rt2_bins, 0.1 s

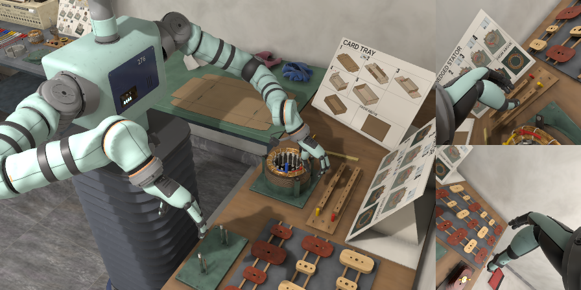R 458 -325 1165, 0 0 -100, 100 0 0, 81, tips 13 -10 103, 18 89 104, 3 90 105. L 550 182 933, 5 0 -100, -100 1 -5, 21, tips 13 -22 105, 20 -57 105, 6 -56 105. Base. Camera 835 -728 1765, -45 65 -61, 85 52 -7

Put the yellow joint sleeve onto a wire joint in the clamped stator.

0 128 128 128 128 128 128 0 128 128 128 128 128 128 128 128 128 136 117 116 128 128 128 187 128 128 128 128 128 128 128 128 128 128 128 128
